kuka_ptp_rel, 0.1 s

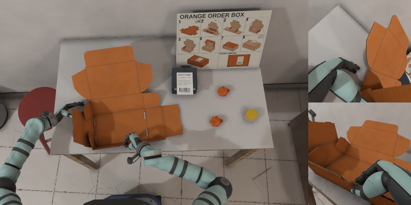R joints 34 45 -49 123 42 -62 95, 421 -42 54, -5 57 -82, 99 12 3, 0, tips 14 31 104, 17 39 104, 7 42 104. L joints 39 45 -36 70 135 -44 45, 586 172 62, -3 -100 -8, -86 -1 51, 81, tips 12 7 103, 18 -89 104, 3 -90 105. Torso joints 228. Base. Camera 150 -192 1326, 34 1 -94, -3 -100 -3

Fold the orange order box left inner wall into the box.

R: GRIP(0.6)
L: PTP_REL {A1 1.80, A2 -2.54, A3 0.31, A4 -4.04, A5 2.42, A6 -4.31, A7 -0.54}
